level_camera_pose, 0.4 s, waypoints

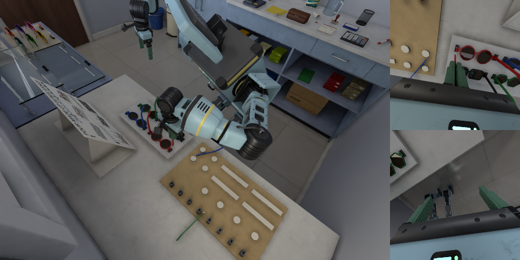R -228 589 960, 0 100 0, -52 0 86, 110. L -54 674 472, 0 100 0, -74 1 67, 4. Base. Camera 793, 5 80 60, 100 -6 0
R443647490500600500448500586110 L486668368500600500426501567004 B500500500

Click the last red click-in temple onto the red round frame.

L485669367500600500426501567000
